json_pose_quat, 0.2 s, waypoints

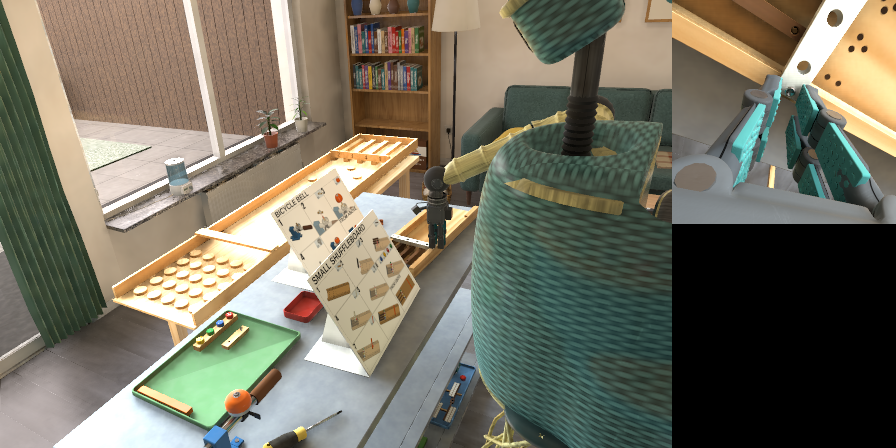R 549 -595 64, -1 0 -100, 19 -98 -1, 17. Base. Camera -88 845 928, 53 -72 -44, -82 -56 -8
{"arm": {"position": [0.549, -0.595, 0.064], "rotation": [0.003, -0.995, -0.096, 0.007], "gripper": 0.017}, "base": [0.000, 0.000, 0.000]}

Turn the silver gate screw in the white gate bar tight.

{"arm": {"position": [0.556, -0.605, 0.064], "rotation": [0.002, -0.881, -0.473, 0.004]}}
